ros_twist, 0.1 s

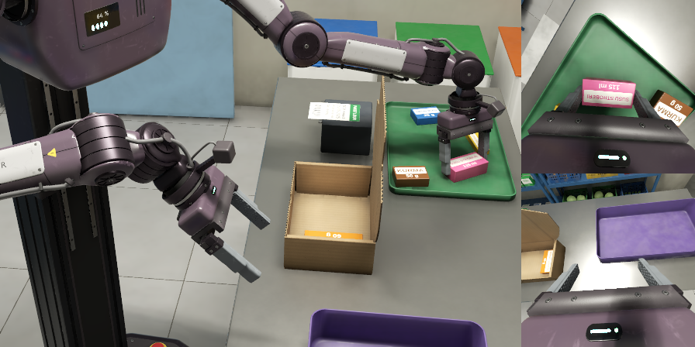R 491 -78 229, 59 39 -71, 55 -83 0, 110. L 490 611 27, 19 -9 -98, -40 -92 0, 87. Base. Camera 1061 -741 944, -54 63 -56, 76 65 0

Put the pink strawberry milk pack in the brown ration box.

right_twist: {linear: {x: 0.000, y: 0.000, z: 0.000}, angular: {x: 0.00, y: 0.00, z: 0.00}}
right_gripper: {position: 0.110}
left_twist: {linear: {x: -0.003, y: -0.003, z: 0.006}, angular: {x: 0.00, y: 0.00, z: 0.00}}
left_gripper: {position: 0.081}
cmd_vel: {linear: {x: 0.000, y: 0.000}, angular: {z: 0.00}}
